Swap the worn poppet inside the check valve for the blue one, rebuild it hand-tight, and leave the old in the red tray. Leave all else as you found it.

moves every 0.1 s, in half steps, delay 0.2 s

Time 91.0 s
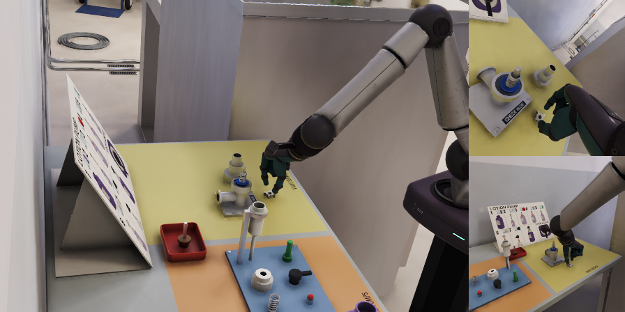C528 R545696576500600501448499586013t515528624i516568625m506543573r490540565l479539559e621584584

R502506501t500496501
Rt500505500i500495500
Ri500493500
hold
Rt500504500i501494500
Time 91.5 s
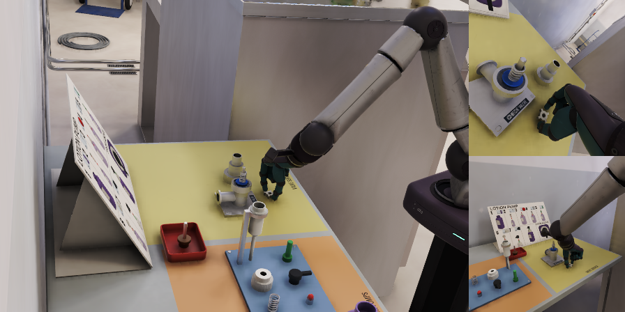C528 R545699576500600501448499586013t515527624i515568626m506543574r490540566l479539559e618586584

Rt500504500i501493500
Rt500502499i500495498
Rt501507498i501492497m500500498r500500498l500500498
Rt501509497i501492497m500500497r500500497l501500497
Rt501511497i501492498
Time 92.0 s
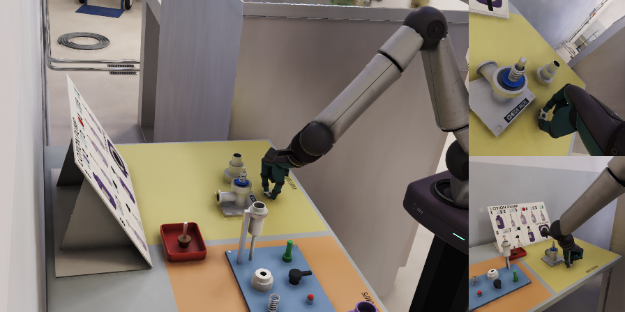C528 R545699576500600501448499586008t515530625i515561626m506543574r490540566l479539559e618586584

Rm500500497r500500497l501501497
Rt501509498m500500497r500500497
Rm500500497l500500498
Rm500500497r500500497l500500498
hold
